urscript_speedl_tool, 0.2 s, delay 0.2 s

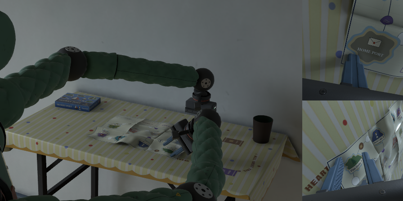R 78 810 1587, -55 70 45, -54 -71 45, 35. L 198 826 1778, -1 100 0, -88 -1 47, 0. Camera 839, 0 37 93, 100 -1 0

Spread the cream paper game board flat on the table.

speedl(in_tool([-0.001, 0.050, -0.059, 0.00, 0.00, 0.02]), a=5) # right
rq_move(169) # right
speedl(in_tool([0.000, -0.015, -0.091, 0.00, 0.00, 0.00]), a=5) # left
rq_move(255) # left
